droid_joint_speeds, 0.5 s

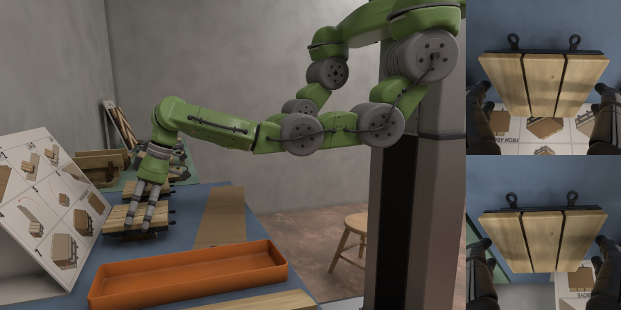R joints -2 39 11 68 142 117 49, 722 -177 854, 37 3 -93, -7 100 0, 126, tips 18 -87 138, 18 87 138, -18 87 138, -18 -87 138. L joints -13 33 40 34 143 103 70, 725 64 854, 37 -1 -93, 1 100 0, 126, tips 18 87 139, 18 -88 138, -18 -88 138, -18 88 137. Torso joints 606. Base. Camera 626 776 1125, -19 -96 -19, -98 20 -4

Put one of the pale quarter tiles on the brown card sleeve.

[0.00, 0.00, -0.02, -0.01, 0.02, -0.04, 0.02, 0.00, 0.000, 0.010, 0.008, 0.000, -0.005, 0.003, 0.000, -0.017, 0.010, 0.000, 0.015, 0.010, 0.00, 0.01, -0.04, -0.01, 0.02, -0.04, 0.02, 0.00, 0.000, -0.009, 0.006, 0.000, 0.007, 0.006, 0.000, 0.009, 0.007, 0.000, -0.009, 0.007, 0.000, 0.000, 0.000, 0.000]
